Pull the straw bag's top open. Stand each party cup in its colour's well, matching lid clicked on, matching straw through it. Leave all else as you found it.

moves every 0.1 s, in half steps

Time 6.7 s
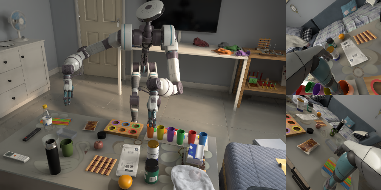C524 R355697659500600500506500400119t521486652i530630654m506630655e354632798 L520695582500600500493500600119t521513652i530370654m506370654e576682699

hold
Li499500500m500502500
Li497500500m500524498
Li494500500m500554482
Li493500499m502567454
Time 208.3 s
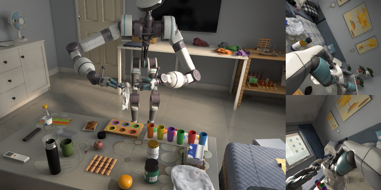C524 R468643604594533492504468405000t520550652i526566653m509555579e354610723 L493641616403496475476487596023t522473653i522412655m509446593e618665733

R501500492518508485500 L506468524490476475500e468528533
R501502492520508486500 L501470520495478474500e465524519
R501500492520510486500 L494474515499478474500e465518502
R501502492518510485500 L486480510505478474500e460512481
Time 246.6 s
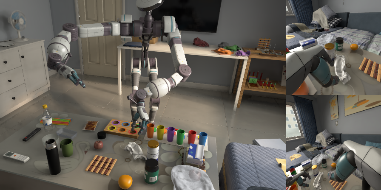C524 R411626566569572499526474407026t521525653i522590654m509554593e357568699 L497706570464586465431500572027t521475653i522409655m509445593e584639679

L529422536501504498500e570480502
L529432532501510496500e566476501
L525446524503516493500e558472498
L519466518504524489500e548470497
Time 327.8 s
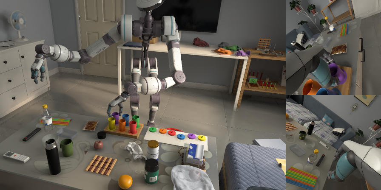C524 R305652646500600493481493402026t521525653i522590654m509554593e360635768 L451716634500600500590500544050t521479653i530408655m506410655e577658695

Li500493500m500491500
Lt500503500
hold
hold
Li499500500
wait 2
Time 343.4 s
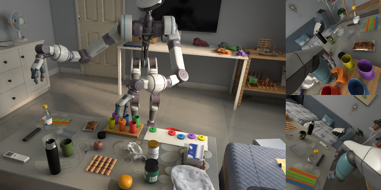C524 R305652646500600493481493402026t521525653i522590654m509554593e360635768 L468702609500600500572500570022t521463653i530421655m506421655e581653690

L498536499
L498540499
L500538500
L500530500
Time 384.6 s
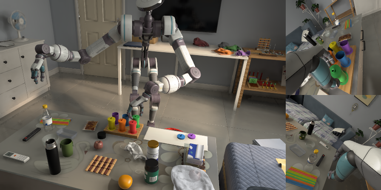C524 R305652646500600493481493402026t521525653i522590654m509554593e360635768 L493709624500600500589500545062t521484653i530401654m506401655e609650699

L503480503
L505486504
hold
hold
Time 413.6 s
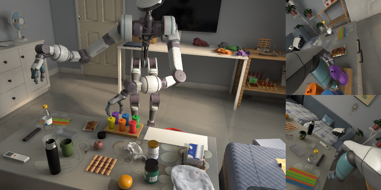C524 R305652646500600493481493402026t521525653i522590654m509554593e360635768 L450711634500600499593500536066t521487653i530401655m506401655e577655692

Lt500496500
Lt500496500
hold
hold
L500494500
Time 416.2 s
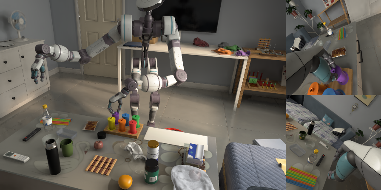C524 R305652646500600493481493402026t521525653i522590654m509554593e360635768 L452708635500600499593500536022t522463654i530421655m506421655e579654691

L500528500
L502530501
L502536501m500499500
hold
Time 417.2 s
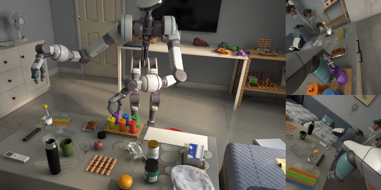C524 R305652646500600493481493402028t521524654i522592655m509554593e360635768 L451708635500600500593500536023t521464653i529422654m506420654e578654691

Rt500474501i499526501 Lt501497500
Rt501470499i500531497 Li500497501
Rt500475496 Lt501497499
Li501497501
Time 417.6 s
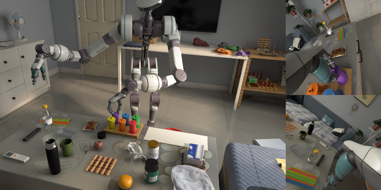C524 R305652646500600493481493402077t522492654i521626654m509554593e360635768 L451708635500600500593500536023t521464653i529422654m506420654e578654691

Rt500494498
Lt501496500i501496501
Ri500501500
Rt500507502i500493502 L504534501t500497500i500501500m500501500
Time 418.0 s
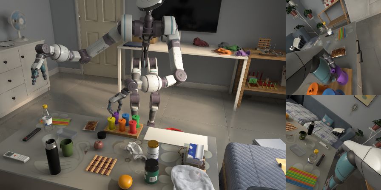C524 R305652646500600493481493402085t522486652i522629653m509554593e360635768 L451708635500600500593500536023t521464653i530421654m506420654e578654691

R493510495t500510502i500489502 L504524501t501494499i500503499m500503499
R487518495t500513501i500489501 L504510501t501493498i500504499
R482532496t500512500i500493499 L506482500t501494499
R480548497t500510499i500495498 L507448498t500497499i500501500
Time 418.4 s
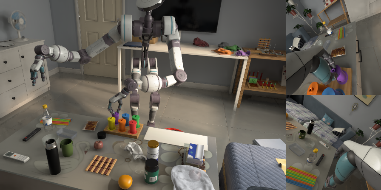C524 R303655646500600493481493402064t522500653i522614656m509554593e360635768 L452707635500600500593499536015t522459652i530425654m506423654e579654691

R479568499t500510500i500494499 L517418494t499504501i500496501m500498501
R479586499t500509500i500493500 L532412488e535468475
R482602497t500510495i500491496 L552426481500496500500
R484610498t501511487i500490491 L569444476502494501500
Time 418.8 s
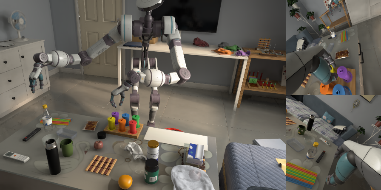C524 R299673645500600493481493402047t522512652i522605654m509554593e363639766 L458690633499600499593501537021t521462653i530421655m506421654e586648687

R484612498t502510484i502490485 L586468470503490499500
R484612498t502506486i503491484 L595484467501488498500
R484612498t501506491i502491489 L600496467500486500500
R484612498t500508496i501491496 L602500466500486500500
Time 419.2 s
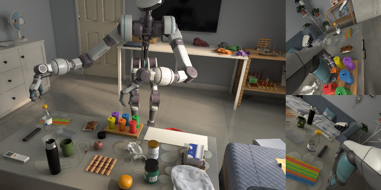C524 R295696645500600493481493402029t524523635i525592636m509554593e367644762 L478685626500600499589501545021t521463653i530421655m506421655e601646690

R485610499t500510498i501490499 L603502464501486498500e571482520
R487604500t500508499i501489500 L603500464503486499500
R490596498t500505500i501489500 L603500464502486501500
R492588499t500505500i501490500 L603502464500486500500
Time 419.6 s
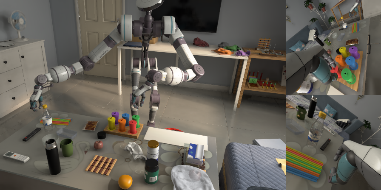C524 R292719644501600493481493402013t524533633i526579635m509554593e371647754 L500685618500600500584500554021t521463653i530421655m506421655e616642695

R494570500t500507500i500495500 L603502464500484500500
R498552499t500508500i500496500 L602502466500484500500
R498534499t500508500i500498500 L602502466500486500500e555476525
R499522502t501499498i501495498m500500499 L602500466501486498500
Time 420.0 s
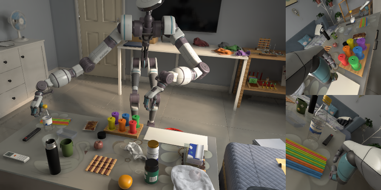C524 R292731644500600493481493402001t524542634i527573635m509554593e373648747 L522686611499600500578501563021t521463653i530421655m506421655e628639701

R500510500t500497500i500499500m499500500 L603498464501486498500
Rt499500500m500500501 L602502466500486500500
Rt500504501m500500501 L603502464500484500500
Rt500503499i500499499 L603502464500484500500
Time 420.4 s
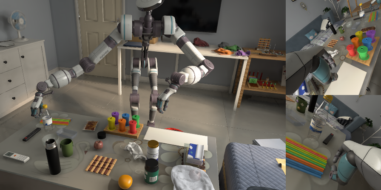C524 R292732644500600493481493402001t524541633i527571635m508554593e373648746 L544686603499600500570500571021t521463653i530421655m506421655e637634707

Rt501508496i501493496m500500497 L603500464498486499500
Rt500502500i500501500m500500499 L600500467498486499500e534476517
L593500468501486498500
Rm500500502 L579500472501488498500
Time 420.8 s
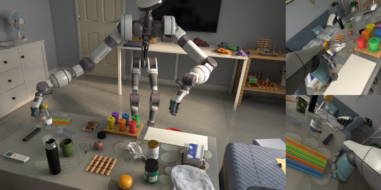C524 R292732644500600493481493402000t524546632i527570634m509554592e373648746 L566685596500600500562500578021t521463653i530421655m506421655e644630710

Rm500500501 L556502480500492500500
L536502488500494500500
L519500494
hold
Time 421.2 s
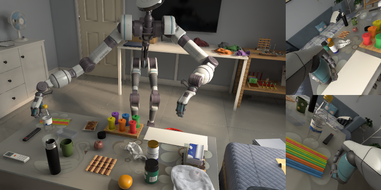C524 R292732644500600493481493402000t524545633i527572635m509554593e373648746 L575686593499600500559500581021t521463653i530421655m506421655e646628712

hold
hold
R503504514
R505512526
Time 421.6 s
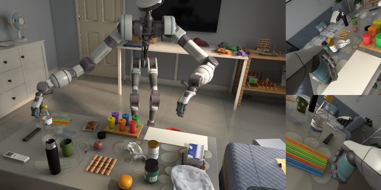C524 R292733646500600493481493402000t524545633i527572635m509554593e373649747 L575686593500600500559500581021t521463653i530421655m506421655e646628712

R508526531
R507534526500502500500
R507534515
R503526503
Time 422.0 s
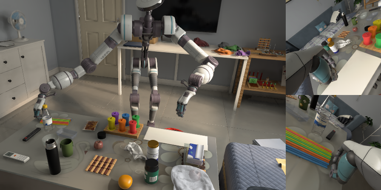C524 R293739650500600493480493402000t524545633i527572635m509554593e375651751 L575686593500600500559500581021t521463653i530421655m506421655e646628712

R502518501
R500512500
hold
hold
hold
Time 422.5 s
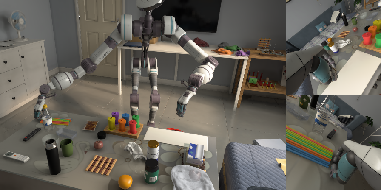C524 R293741650500600493480493402000t524545633i527572635m509554593e376651749 L575686593500600500559500581021t521463653i530421655m506421655e646628712

R500498500
R500492500t500499501
R500484500
R503480499
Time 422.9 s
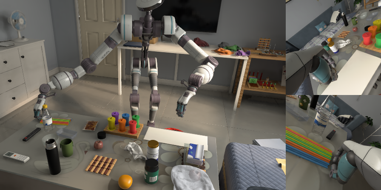C524 R293739650499600493480493402000t524544634i527572635m509554593e375651750 L575686593500600500559500581021t521463653i530421655m506421655e646628712

R505484498
R507494498
hold
hold
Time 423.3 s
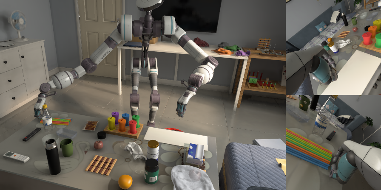C524 R294737650500600493480493402000t524544634i527572635m509554593e375652752 L575686593500600500559500581021t521463653i530421655m506421655e646628712

hold
R503498499
R509498499
R516498497
R522500498
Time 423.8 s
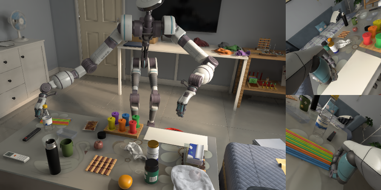C524 R296737650500600493480493402000t524544634i527572635m509554593e376653754 L575686593500600500559500581021t521463653i530421655m506421655e646628712

R524500498
R526500499
R520500497
R516500497
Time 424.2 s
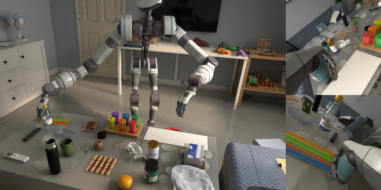C524 R301737649499600493480493402000t524544634i527572635m509554593e378655757 L575686593500600500559500581021t521463653i530421655m506421655e646628712

R508502501
R502504501
hold
hold
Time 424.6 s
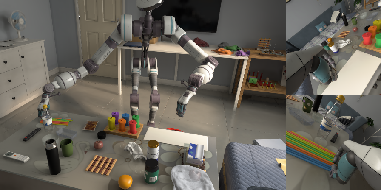C524 R302738649500600493480493402000t524544634i527572635m509554593e379655758 L575686593500600500559500581021t521463653i530421655m506421655e646628712

hold
hold
hold
Rt500503499i500498500
Rt500505499i500496500
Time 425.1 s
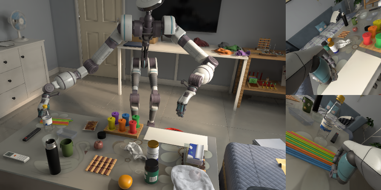C524 R302737649500600493480493402000t524545634i527572635m509554593e379655758 L575686593500600500559500581021t521463653i530421655m506421655e646628712

Rt500505500i500495501
Rt500504500i501495500
Rt500500499i500499499
R500498500t501502498i501498497m500500497
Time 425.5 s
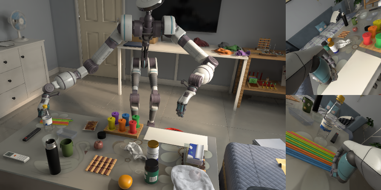C524 R302737649500600493480493402000t524548634i527569636m509554593e379655758 L575686593500600500559500581021t521463653i530421655m506421655e646628712

R500496500m500499496
R500492500t500503499i500497499e504504501
R502488501i500497499m500500496
R504480500m500500496
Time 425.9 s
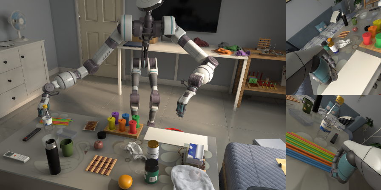C524 R303736649500600493481493402000t524548633i527569636m509553589e379656758 L575686593500600500559500581021t521463653i530421655m506421655e646628712

R504470500m500500496
R510456497
R516444497m500501498
R520432499
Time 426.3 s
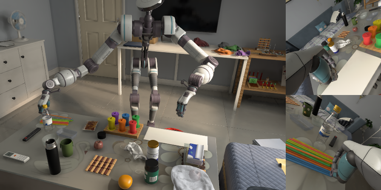C524 R305727649499600493480493402000t524548633i527569636m509554585e378655764 L575686593500600500559500581021t521463653i530421655m506421655e646628712

R522428498
R522432498
R518446498
R511462498
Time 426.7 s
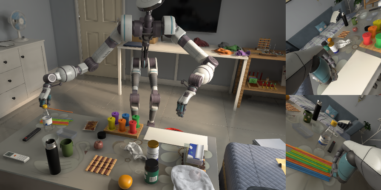C524 R309713649499600493480493402000t524548633i527569636m509555584e377654770 L575686593500600500559500581021t521463653i530421655m506421655e646628712

R507478498
hold
R500498500
hold
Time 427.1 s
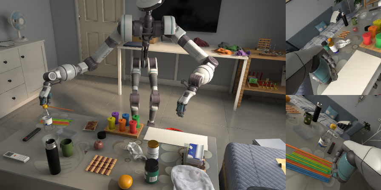C524 R310710649499600493480493402000t524548633i527569636m509555584e376653771 L575686593500600500559500581021t521463653i530421655m506421655e646628712

hold
hold
hold
R506494500499498504500
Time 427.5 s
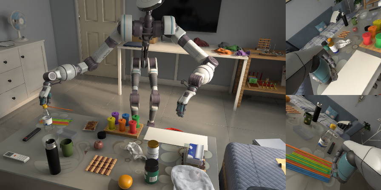C524 R310710649500600493480493402000t524548633i527569636m509555584e376653771 L575686593500600500559500581021t521463653i530421655m506421655e646628712

R513486499495496507500
R525474496494492511500
R534462494493488514500
R546448492490486520500e521512536
